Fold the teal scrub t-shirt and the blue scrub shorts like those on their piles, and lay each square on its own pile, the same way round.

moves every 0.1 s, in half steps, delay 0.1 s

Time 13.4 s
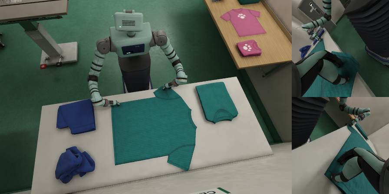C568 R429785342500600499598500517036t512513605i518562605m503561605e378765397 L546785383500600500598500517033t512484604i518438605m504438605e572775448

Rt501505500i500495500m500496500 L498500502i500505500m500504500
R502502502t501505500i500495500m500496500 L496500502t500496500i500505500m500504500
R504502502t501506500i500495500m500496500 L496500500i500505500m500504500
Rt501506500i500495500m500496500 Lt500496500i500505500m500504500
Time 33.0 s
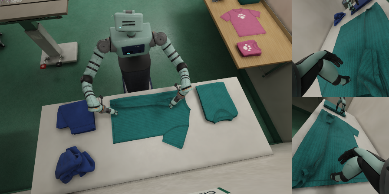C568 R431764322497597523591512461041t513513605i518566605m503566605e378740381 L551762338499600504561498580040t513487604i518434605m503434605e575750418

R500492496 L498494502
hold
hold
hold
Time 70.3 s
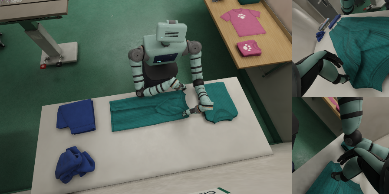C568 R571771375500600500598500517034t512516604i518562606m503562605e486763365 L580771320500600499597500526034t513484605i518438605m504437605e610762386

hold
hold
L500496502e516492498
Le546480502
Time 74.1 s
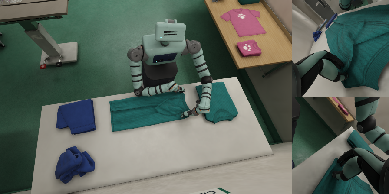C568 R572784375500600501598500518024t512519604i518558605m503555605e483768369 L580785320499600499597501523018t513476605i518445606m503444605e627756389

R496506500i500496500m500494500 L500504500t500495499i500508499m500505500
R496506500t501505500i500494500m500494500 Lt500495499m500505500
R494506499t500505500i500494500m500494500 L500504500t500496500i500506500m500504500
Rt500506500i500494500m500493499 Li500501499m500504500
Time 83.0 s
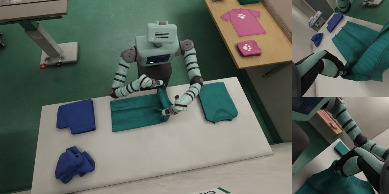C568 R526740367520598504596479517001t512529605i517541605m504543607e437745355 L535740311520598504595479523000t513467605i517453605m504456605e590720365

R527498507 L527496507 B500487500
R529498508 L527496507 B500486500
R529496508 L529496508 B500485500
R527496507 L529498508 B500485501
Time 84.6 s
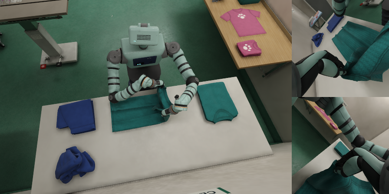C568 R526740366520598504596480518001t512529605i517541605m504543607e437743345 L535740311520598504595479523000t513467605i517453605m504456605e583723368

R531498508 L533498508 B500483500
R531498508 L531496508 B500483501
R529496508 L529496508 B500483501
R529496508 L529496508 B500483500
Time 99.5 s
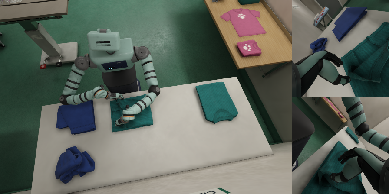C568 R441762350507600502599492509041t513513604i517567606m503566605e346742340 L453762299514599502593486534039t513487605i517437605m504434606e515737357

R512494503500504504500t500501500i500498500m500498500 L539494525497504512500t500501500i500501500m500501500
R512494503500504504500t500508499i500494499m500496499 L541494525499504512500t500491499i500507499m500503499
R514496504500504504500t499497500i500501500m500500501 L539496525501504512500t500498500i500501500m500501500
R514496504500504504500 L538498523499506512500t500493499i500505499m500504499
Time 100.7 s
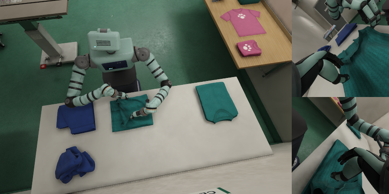C568 R451763351495600499600505501035t513516605i517563605m503563606e363736332 L480764313486599497595515527030t513482604i517440605m503439605e540751380

R514516502497500508500e529508497 L523530513499500510500e501534528
R504522500499500506500e514516504 L503534506e488534517
R494524501499500506500e502514504 L486536502500500502500
R484522500497500506500e491512507 L474528499
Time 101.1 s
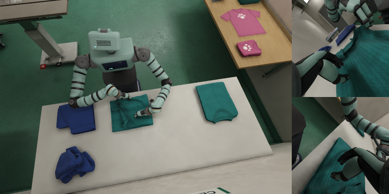C568 R454767351488599498599512501035t513516605i517563605m503563606e366737332 L483772315480598496594521527030t513482604i517440605m503439605e539758384

R480518498 L468516496
R478510497500500502500 L464506494
R478506499 L463498491
R476502497 L459494491
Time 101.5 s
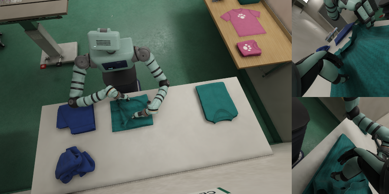C568 R449771350486599497599514501035t513516605i517563605m503563606e362739334 L476776314479598496594521527030t513482604i517440605m503439605e535760382

R474500497 L457496493
R472500497 L455494493
R472500497 L453494492
R470500496 L455496491
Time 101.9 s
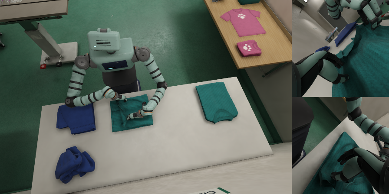C568 R445772349486599497599514501035t513516605i517563605m503563606e357739335 L467775312480598496594521526030t513482604i517440605m503439605e531760378

R470500498 L455496491
R470502496 L455496491
R470502496 L457496491
R468504496 L455498493
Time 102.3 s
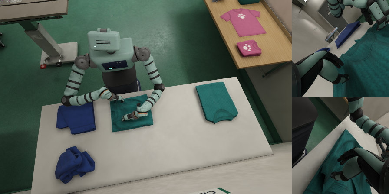C568 R438773348486599497599514501035t513516605i517563605m503563606e350739337 L457775309480598496594521527030t513482604i517440605m503439605e524759374

R466504496500502500500 L455500493
R462506495e461508521 L453502492e460506483
R462506495500502500500 L453500492
R462506495 L455500493
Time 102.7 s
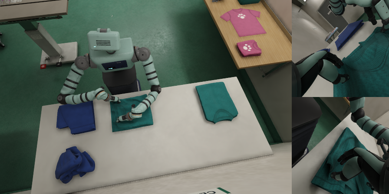C568 R430775346486599498599514500035t513516605i517563605m503563606e341739341 L447776307480598496594521527030t513482604i517440605m503439605e517760370

R464506496498502502500 L457502493
R470504496 L461502493
R474502497500504500500 L466498494
R478494497500508498500 L472492495500500498500
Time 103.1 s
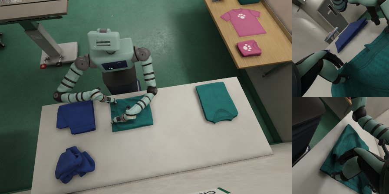C568 R422776345486599497599514498035t513516605i517563605m503563606e333738346 L437777305480598496594521527030t513482604i517440605m503439605e509759366

R482484496498510496500 L477484493500500496500
R488474497498512496500 L483474492501500494500
R492464497500514496500 L487464492501500492500
R496464500500512496500 L493466495
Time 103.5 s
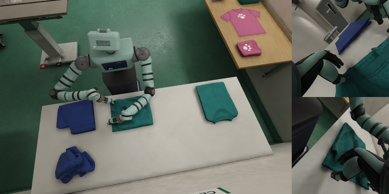C568 R418774343489599498599511491035t513516605i517563605m503563606e328736349 L431774302483598497595517527030t513482604i517440605m503439605e505755363

R498470500498510496500 L496472498498500496500
R500484502 L500482498
R500494502 L500492500500500500500
hold
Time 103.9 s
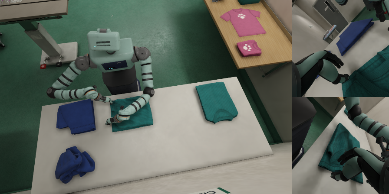C568 R417768343491600498598508484035t513516605i517563605m503563606e326731350 L430769301487599497595514527030t513482604i517440605m503439605e503750360

hold
R514496504500506498500t500498499i500502500m500502499 L506496503500500498500t500504500i500496500m500497500
R526496503500512498500t500492499i500507500m500508499 L508496503500502496500t500509500i500490500m500491500
R534498504500518496500t500490500i500510500m500510500 L510498503501502494500t500514500i500485500m500486500
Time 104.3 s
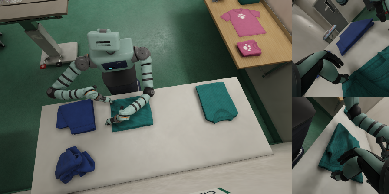C568 R418768343492600498598508482036t513515605i517564605m503564606e327732349 L430769301487599498595513527031t513483604i517439605m503438605e503750359

R540498503499522494500 L512500503501502492500t500512500
R542498505499524494500 L514500504501504490500
R544498505499526494500t500498500 L514500504501504490500i500498500
R539498507499528494500 L512502503501504490500
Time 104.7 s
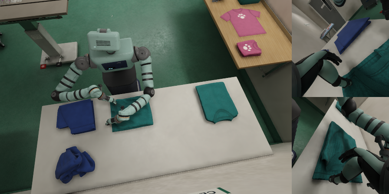C568 R426768343495600499594504466054t513506605i517573605m503573605e334735344 L433770301493600499597507524058t513496604i518425605m503425605e504748358

R532498506501530494500e540522485 L512502503501504490500
R525500507500530496500 L512502503501504494500
R521502509498528498500 L509504505
R519502508498528498500 L509506505500502498500
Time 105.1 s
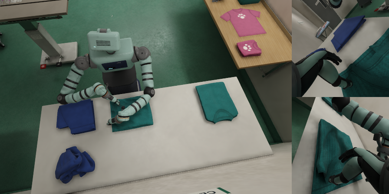C568 R434769344499600500583501444055t513505604i517573605m503573606e346740339 L436771301499600500598501521060t513497604i518424605m503425605e504747358

R517504508500530500500 L510506503
R515508508500530500500 L510506503500502500500
R511510505500528500500 L508508503
R507512505500528500500 L505510505500502500500
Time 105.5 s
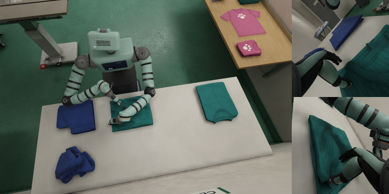C568 R438771346500600500568500427055t513505604i517573605m503573606e354741336 L438773302500600500598500520060t513497604i518424605m503425605e505748359

R505514505500530500500 L503512504500504500500
R503516504500528500500 L502514502
R502518504500524500500 L502514502
R500516504498518500500 L500512502
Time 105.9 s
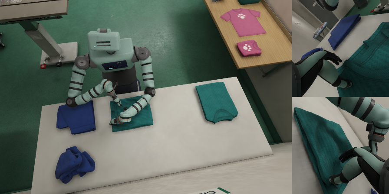C568 R439775346500600500551500414055t513505604i517573605m503573606e360742335 L438777302500600500598500518060t513497604i518424605m503425605e505749359

R500512504498514500500 L500508502
R500504504500508500500 L500504502
hold
hold
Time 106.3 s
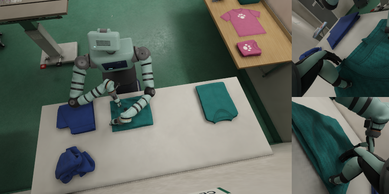C568 R438778346500600500543500410055t513505604i517573605m503573606e362744335 L438779302500600500598500518060t513497604i518424605m503425605e505750360

hold
hold
hold
R502498502 L500496502
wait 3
R500500504 L500500502
R500504504 L500504502
R500508502 L500506504
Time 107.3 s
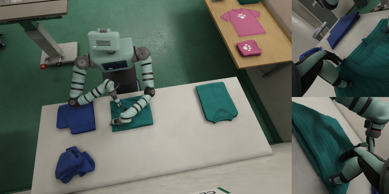C568 R439778346500600500543500410055t513505604i517573605m503573606e362744335 L438779302500600500598500518060t513497604i518424605m503425605e505750360

R500512502 L502508504
R500514502 L502510502
R502514502 L500512502
R502514502 L500510502
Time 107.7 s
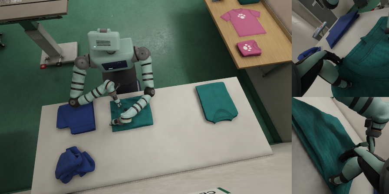C568 R438781346500600500543500410055t513505604i517573605m503573606e361746337 L438782302500600500598500518060t513497604i518424605m503425605e504752360

R500512502 L502508502
R500510502 L502508502
R500508504 L500506502
R500508504
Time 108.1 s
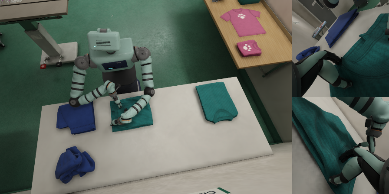C568 R438784346500600499543499410056t513505604i517574605m503573605e360748338 L438784302500600500598500518060t513497604i518424605m503425605e504753361

L502504500
Rm501500500
Lm501500500
Rt500503500i500497500m501498500 Lt500496500i500503500m501502500
R502506500t500505500i500494500m500495500 Lt500493500i500506500m500505500
Rt500505500 L504504502i500506500
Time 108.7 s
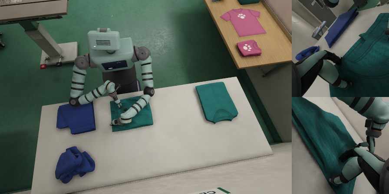C568 R438784346501600499543499410055t513506604i518574605m503573605e360749338 L438784302500600500598500518059t513497604i518426605m504425605e504752361

Rt500506500i500494500m500495500 L504502502i500506500m500505500
R500506502i500494501m500495501 L504502500t500493500i500506500m500505500
R500506500t501505501 L504504500i500505500m500505500
Rt501505500i500494500m500495500 L504504502t500494500i500505500m500505500
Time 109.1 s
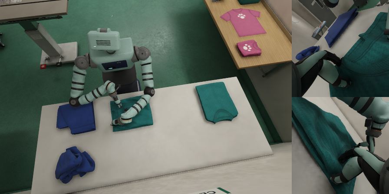C568 R439784346501600499543498410048t512510604i517571605m503570605e360749338 L439784302500600500598500518049t513494604i518433605m503431605e504752361

Rm500495500 Lt500493500i500505500m500505500
R500506500m500495500 L504504502i500505500m500505500
Rt500504500i500495500 Li500505500m500505500
Rt500504500i500495500m500495500 L504504500t500494500i500504500m500505500
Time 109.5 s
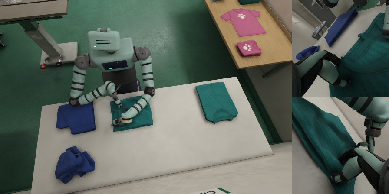C568 R439784345501600499543499410042t513513604i517568605m503566605e360748338 L439784302501600500598499518041t513491604i517438605m503437605e505753361

R500506502t500504500 L504504500t500494501i500504500m500505500
R500506500t500504500i500495500m500495500 L504504502t500494501i500504500m500505500
Rt500504500 L504504502i500504500m500505500
Rt500504500i500495500m500495500 L504504502t500494500i500505500m500505500
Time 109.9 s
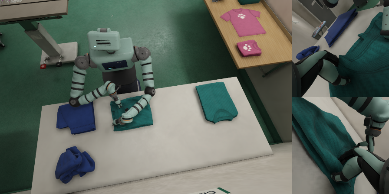C568 R439784345501600499543499410037t512515605i517565605m503564605e360748338 L440784302501600500598499518032t513488605i517444605m504443605e505753361

R500508502t500505500 L504504502t500494500i500505500m500505500
R500508500i500495500m500498500 Lt500494500i500505500m500505500
Rt500505500m501500500 L502504502t500494500i500505500m500505500
Rt500505500i500495500 L504504500t500493500i500505500m500505500
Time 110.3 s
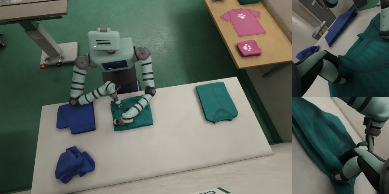C568 R440784344501600499543498410034t512517605i517564605m503562605e360748338 L441784303501600500598499518025t513486605i517448605m504448605e506753361

R500506500t500505500m500501500 L504506500t500492500i500506500m500505500
Rt500506500i500499500 L504506502t500492500i500506500m500506500
R500508500t500506500 Lt500497499i500507499m500506499
Rt500507500 L504506500i500508498m500506499
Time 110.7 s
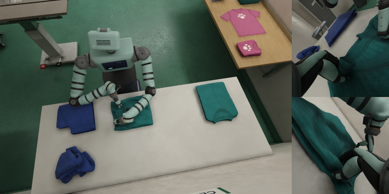C568 R440784344501600499543499410031t512520605i517563605m503563605e360748338 L441784303500600500598500518017t512483605i518453606m503453606e507753362

Li500507498m500507499
Rt501508499
Rt502516495i500491498m500496499 Li500505499m500506500
Rt504529487i500481495m500490497 Lt501490499m500503498
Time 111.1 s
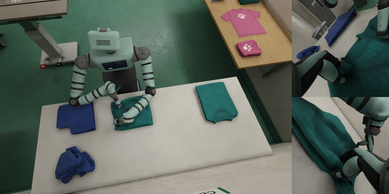C568 R440784344501600499543499410024t513526605i517563605m503562605e360748338 L441784303500600500598500518013t513484604i518458605m503458606e507753362

Rt505537478i499472491m501486496 Lt502474493i498514493m501508495
Rt504528483i499476492 Lt504460484i497523487m501513491
Rt503522486i500477492 Lt505458480i496525484m501514491
Rt503523486m500490497 Lt504462481
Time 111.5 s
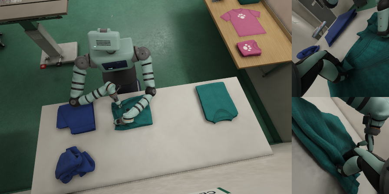C568 R440784344501600499543499410005t514539600i516558604m504557603e360748338 L442784303500600500598500518003t514477604i518461604m504461605e507753362

Ri500476492 Lt504462480i496525484m501514492
R502502504t503524485i499476491m500489497 L502500502i496526483m501515491
R503496504t503525484i500475490m500488496 L504494502t504461479
R503490504i501475490 L506488503
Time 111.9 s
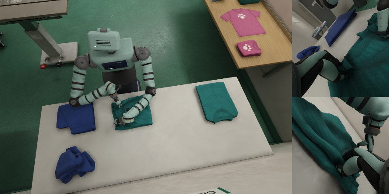C568 R440784344500600499543499410005t514539600i516557605m503556604e361748337 L442784303500600500598500518002t514476604i518461605m504462605e507753362

R505484505502500502500 L508480503t505460479
R509476505t504526483i500475490 L510474503
R511474505m501488496 L511472505
R511474505 L513474506
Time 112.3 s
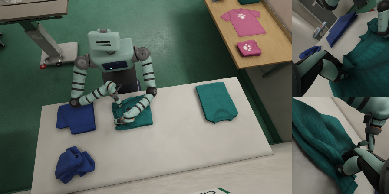C568 R441780344500600500543500410005t515539601i519557605m503556604e363746336 L443780303500600500598500518002t514475604i518461605m503461606e509752362

R513474506 L514476504
R516474504t503528482i497475489m500488495 L514476504
R515474506 L513474506
R515476506 L513476506
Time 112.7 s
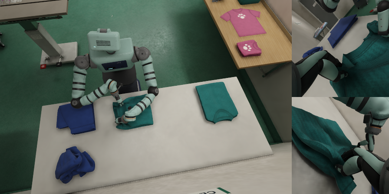C568 R445774345499600500543500410005t515539601i518557605m504556605e369741333 L447774304500600500598500518001t514475604i518461605m503461606e513749361

R516480504t503528482i499474489 L516480504
R512484503m500487495 L514484504e504500502
R509486505 L509488505
L503492504
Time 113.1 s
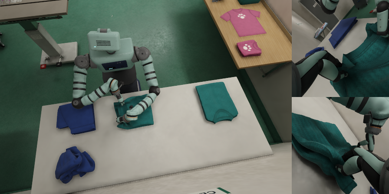C568 R448771345499600500543500410004t514539601i515557605m503555605e373737332 L450771304500600500598500518001t514475604i518461605m503461606e515748361

hold
R500496502t504529481
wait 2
Ri502473488
L502496502
R507490505 L508490503
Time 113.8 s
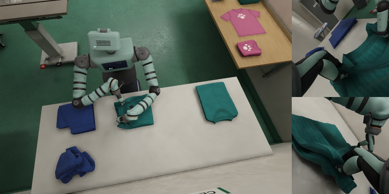C568 R448771345499600500543500410004t514539602i515557605m502555605e373737332 L450771304500600500598500518001t514475604i518461605m503461606e515748361

R515480506 L518480504500498500500
R523472507500498500500e527488497 L527470507500496500500
R531464510500496500500 L533464508
R535458510500496500500 L537458509500496500500
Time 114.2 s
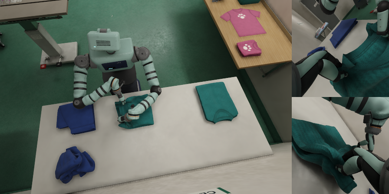C568 R452766346499600500544500410004t514539602i515557605m502555605e379733330 L454766305500600500598500520001t514475604i518461605m503461606e520745362

R535452510500496500500 L539454509500496500500
R533450510500496498500 L539450509500496500500
R531450510500496498500 L539450509500496500500
R529448510500496500500e532468500 L537448509500496500500
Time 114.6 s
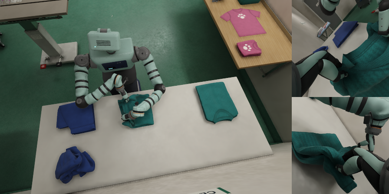C568 R459758348500600500547500412004t514539602i515557605m502555605e386725329 L462757306499600500597501523001t514475604i518461605m503461606e525741363

R527448507500496500500e530470502 L535448508500496500500
R525446507500494498500e524470503 L535448508500496498500
R523444507498494498500e524470505 L534444506500494498500
R523444509498492500500e522472505 L533442508500492500500
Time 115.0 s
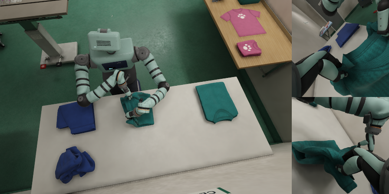C568 R466745349500600500551500414004t514539602i515557605m502555605e394714330 L472745308500600500597500526001t514475604i518461605m503461606e533732364

R523444509500492500500e522472505 L533442508500492500500
R521442507500492500500e518472504 L533442508502492500500
R519440506500492498500e515474506 L531442508502492500500
R515440506500492498500e511476505 L525440507500492500500
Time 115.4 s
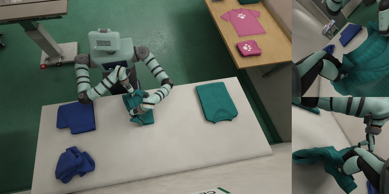C568 R471735350499600500555500417004t514539602i515557605m502555605e397708330 L479734309500600500595500532001t514475604i518461605m503461606e537726366

R511444505500492500500e511478505 L521442509500492498500
R506444503500490500500e507480505 L519444508500490498500
R500444500500488498500e500488502 L515446506500486500500
R492446497498484498500e494496499 L511446505500482500500
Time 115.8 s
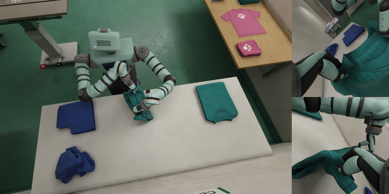C568 R474722351499600500561501421004t514539602i515557605m502555605e400701332 L485722310500600500593500538001t514475604i518461605m503461606e541717367

R486444496498478500500e490500497 L509444507500478500500
R478444495500476500500e486500496 L507442509500478500500
R474444495500478500500e484498496 L507442509500478500500
R471448492500478500500e482500496 L505446509500476500500
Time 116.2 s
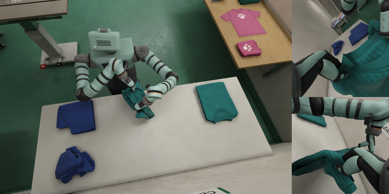C568 R471709350500600500574500433004t515539602i515557605m502554605e397699332 L488709312499600500584500554001t514475604i518461605m503461606e543706369

R469452492500478500500t503528481e481506494 L505452509498476500500
R469460490500478500500 L501460508498478500500
R469468490500478500500 L499468508500478500500
R469474490500478500500 L497474508500476498500
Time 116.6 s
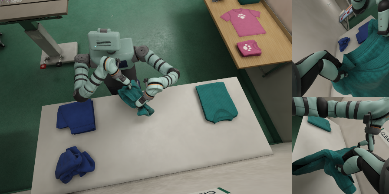C568 R466700347500600500583500445003t516539602i514557605m502554605e394699331 L489700313499600500575501566001t514475604i518461605m503461606e544701371

R469480490500476500500 L495480509500476498500
R467484490500476500500 L493484511500478500500
R467484490500478500500 L491484511500478500500
R467486490500478500500e474510495 L489484511500476500500
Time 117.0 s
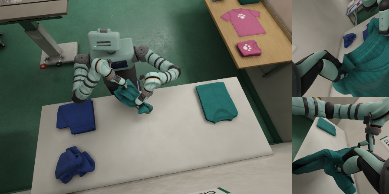C568 R458696344500600500593500463003t517540601i514557605m503553604e388703329 L488696315500600500560500580001t514475604i518461605m503461606e545695374

R465486490500478500500e472508497 L486486512500476500500
R463488488500478500500t501528481 L484488514500478500500
R463488488500478502500 L480488516500478500500
R461490485500478502500e468506496 L478490515500476500500
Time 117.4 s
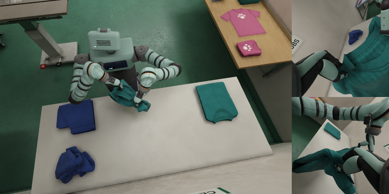C568 R452694342500600500598500478002t518540601i514557605m503552604e384704329 L486694317500600500547500588001t514475604i518461604m503461606e545691375

R461490485500476500500e466506498 L478490515500476500500
R460492485502476500500e464504500 L476490515500478500500
R459490487500478500500e462502501 L474490517500478500500
R461494487500480500500 L474494519500480500500
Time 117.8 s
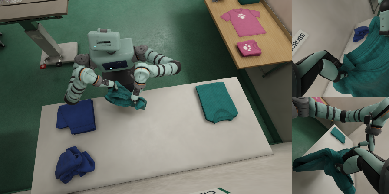C568 R444692338500600500600500496002t519540601i514557605m503552604e376704328 L481692320499600500530500595001t513475604i518461604m503461606e543685376

R463494488500482500500 L476494515500482500500
R471496488500484502500 L480496512500484500500
R479496491500488502500 L485496510500488500500
R488496499 L491496507500494500500
